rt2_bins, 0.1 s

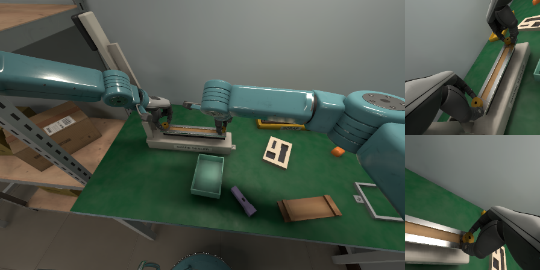R 549 -49 110, 0 0 -100, 87 -48 0, 14, tips 14 27 124, 15 66 126, 7 45 62. L 561 166 111, 0 0 -100, -87 49 0, 13, tips 16 -27 125, 16 -66 125, 6 -44 63. Base. Camera 157 4 514, 66 3 -75, 5 -100 0

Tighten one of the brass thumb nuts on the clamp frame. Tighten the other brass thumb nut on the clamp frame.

0 128 128 128 128 128 149 212 128 127 128 128 128 128 128 128 128 128 128 128 128 128 149 215 128 129 128 128 127 128 128 128 128 128 128 128
